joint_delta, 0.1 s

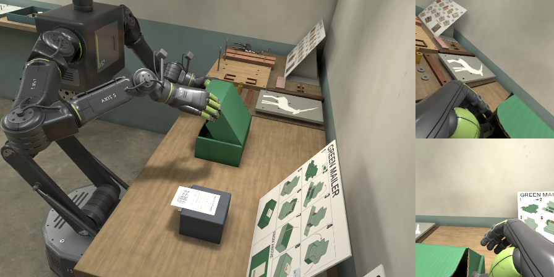R joints 55 67 -51 127 46 -45 87, 503 -164 1033, 31 65 -70, 95 -17 26, 45, tips 15 17 124, 21 77 125, 4 77 125, -13 77 122, -27 80 109. L joints 29 21 -50 123 -27 -90 134, 522 91 955, 81 -42 -40, -46 -89 0, 1, tips 15 -35 124, 21 -53 125, 4 -50 125, -12 -49 120, -28 -48 109. Torso joints 383. Base. Camera 666 -1061 1507, -14 83 -54, 97 23 10

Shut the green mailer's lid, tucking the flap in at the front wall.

R575476483479578487350501t500500500i500500499m500501501 L501499499496509503496499t500489497i499512495m501506497r500500500 B500500500
